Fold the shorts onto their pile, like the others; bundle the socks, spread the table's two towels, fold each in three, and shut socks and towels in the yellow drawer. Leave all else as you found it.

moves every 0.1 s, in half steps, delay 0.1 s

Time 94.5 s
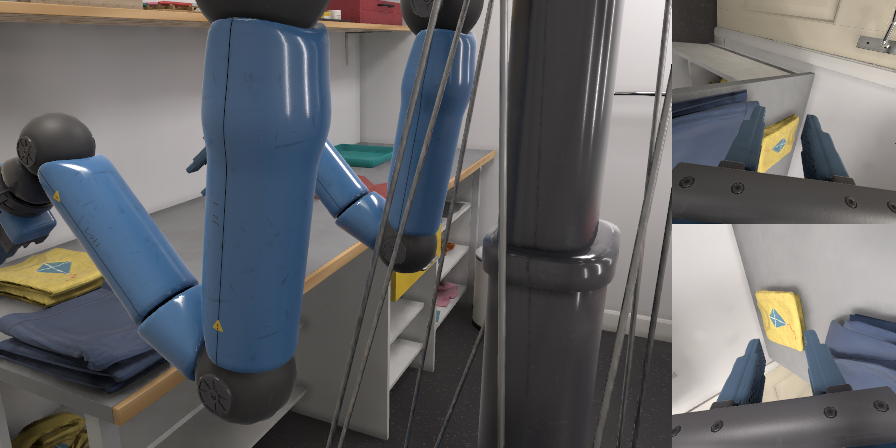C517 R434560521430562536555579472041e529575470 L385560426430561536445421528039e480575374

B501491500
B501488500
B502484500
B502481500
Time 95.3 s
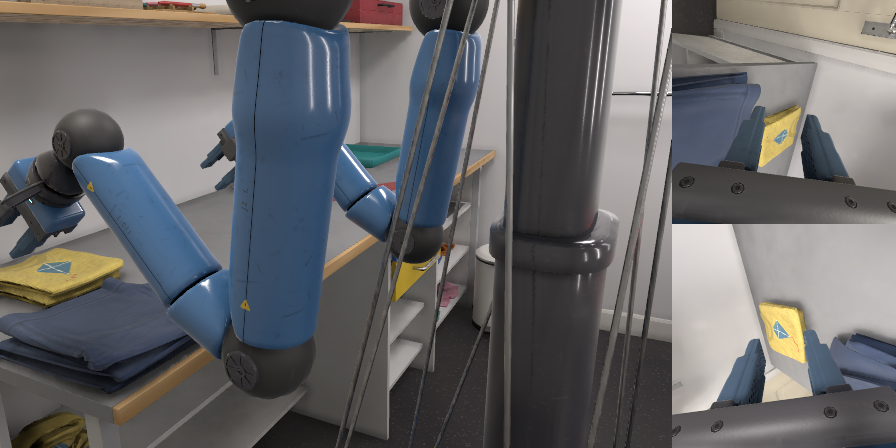C517 R440560535430562536555579472041e535575485 L391560439430561536445421528039e486575389

B503465500
B503462500
B504459500
B504456501
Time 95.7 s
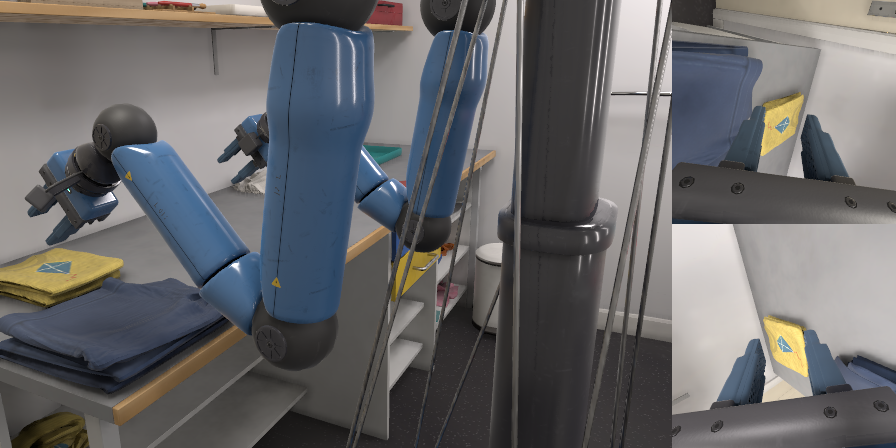C517 R446560550430562536555579472041e542575500 L397560454430561536445421528039e493575404

B504453501
B504450500
B505448500
B505446501
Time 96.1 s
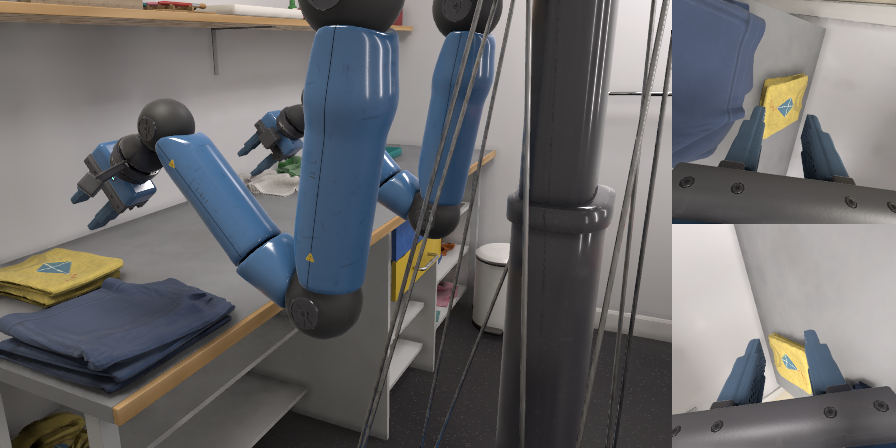C517 R454560569430562536555579472041e550575520 L405560473430561536445421528039e501575424

B505444501
B505442500
B505440500
B505439501
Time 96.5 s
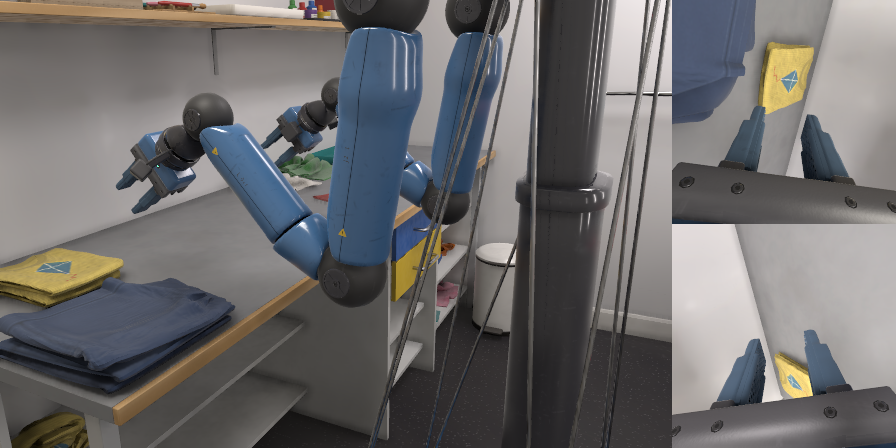C517 R463560592430562536555579472041e559575544 L415560497430561536445421528039e511575448

B506437501
B506435500
B506434500
B506433501
